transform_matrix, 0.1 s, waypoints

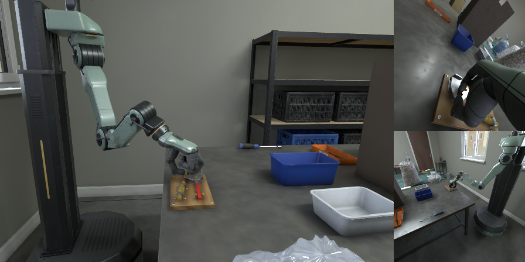R 461 -505 29, 9 -11 -99, 93 -35 13, 5, tips 23 38 128, 24 71 129, 8 54 76, -13 52 68. Base. Camera 316 -1266 361, 22 95 -22, 97 -22 1
matrix: 0.361 0.928 0.093 0.461 0.930 -0.350 -0.108 -0.505 -0.068 0.126 -0.990 0.029; gripper: 0.005; thumb: 0.023 0.038 0.128; index: 0.024 0.071 0.129; middle: 0.008 0.054 0.076; ring: -0.013 0.052 0.068
base: 0.000 0.000 0.000

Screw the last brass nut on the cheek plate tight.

matrix: 0.023 0.995 0.100 0.462 0.994 -0.012 -0.106 -0.506 -0.104 0.102 -0.989 0.029; gripper: 0.006; thumb: 0.022 0.037 0.128; index: 0.024 0.071 0.130; middle: 0.008 0.053 0.076; ring: -0.013 0.051 0.068
